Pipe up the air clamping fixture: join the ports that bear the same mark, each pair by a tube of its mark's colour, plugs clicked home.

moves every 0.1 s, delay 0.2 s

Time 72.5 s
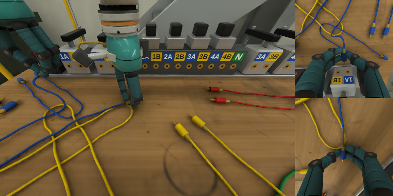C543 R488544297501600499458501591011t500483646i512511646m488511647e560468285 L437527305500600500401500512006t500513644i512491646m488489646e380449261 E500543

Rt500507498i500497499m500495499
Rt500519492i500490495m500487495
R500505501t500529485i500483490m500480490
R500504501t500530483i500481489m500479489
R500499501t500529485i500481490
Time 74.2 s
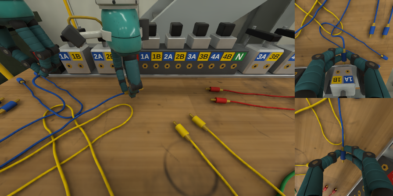C543 R488536297500600500459500591006t500485645i512508645m488510646e561464286 L437526305500600500401500512006t500513644i512491646m488489646e380448261 E500543

R503482499500488500500 L497505503
R504480498500482500500 L498505504
R506482498499476500500 L498505505
R510487501499473500500e509490499 L498505505
R512494504500472500500e511493499 L499505505500499500500
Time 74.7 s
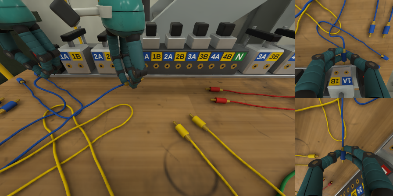C543 R490527297500600500440500580006t500485645i512508645m488510646e563458286 L436529307500600500401500512006t500513644i512491646m488489646e380450261 E500543

R511503509500472500500e509500499 L499505506
R508511513500472500500 L499505507
R506513515500472500500 L499503507
R505514516500472500500 L499503507
R503512517500473500500 L500503507
